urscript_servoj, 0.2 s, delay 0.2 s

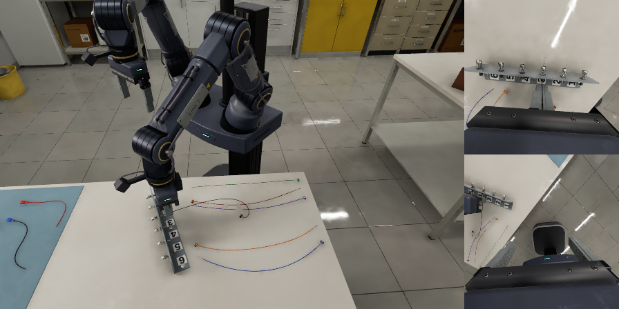R joints -47 40 -6 64 -11 90 43, 439 72 255, 0 0 -100, 0 -100 0, 110. L joints -5 39 -19 78 -8 59 149, 552 303 56, 2 -1 -100, -41 -91 0, 0. Torso joints 480. Camera 767 721 634, -57 -50 -66, -66 75 0
servoj([-0.8211, 0.6978, -0.1134, 1.1119, -0.1873, 1.5707, 0.7459]) # right
rq_move(0) # right
servoj([-0.0831, 0.6876, -0.3402, 1.3652, -0.1415, 1.0343, 2.6078]) # left
rq_move(255) # left
set_torso([0.480])

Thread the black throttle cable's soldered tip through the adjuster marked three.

servoj([-0.0811, 0.7002, -0.3368, 1.3424, -0.1378, 1.0542, 2.6018]) # left
rq_move(247) # left
